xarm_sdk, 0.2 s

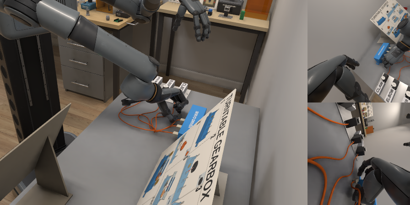R 620 206 15, 58 29 -76, -28 95 15, 12, tips 18 27 108, 26 66 109, 6 44 75, -13 41 67. L 492 355 245, 0 0 -100, -100 0 0, 96, tips 17 13 122, 29 -106 123, 6 -107 125, -18 -107 121. Base. Camera 1064 -431 564, -56 62 -55, 71 70 8
right.set_servo_cartesian([620.4, 205.9, 14.7, 168.5, 39.2, -171.0])
right.set_gripper_position(103)
right.move_thumb(17.5, 26.7, 107.8)
right.move_index(25.7, 66.1, 108.9)
right.move_middle(5.6, 43.7, 74.9)
right.move_ring(-13.1, 40.5, 66.9)
left.set_servo_cartesian([491.9, 354.6, 244.9, 180.0, 0.0, -90.0])
left.set_gripper_position(850)
left.move_thumb(16.9, 12.7, 121.9)
left.move_index(29.1, -106.0, 123.5)
left.move_middle(5.6, -106.9, 124.6)
left.move_ring(-18.0, -107.0, 121.0)
base.move(0.0, 0.0, 0.0)

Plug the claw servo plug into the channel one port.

right.set_servo_cartesian([620.5, 206.0, 10.5, 168.5, 39.2, -171.0])
right.set_gripper_position(102)
right.move_index(26.4, 65.8, 108.8)
right.move_middle(5.6, 43.7, 75.0)
right.move_ring(-13.4, 40.5, 67.0)
left.set_servo_cartesian([492.0, 354.6, 244.9, 180.0, 0.0, -90.0])
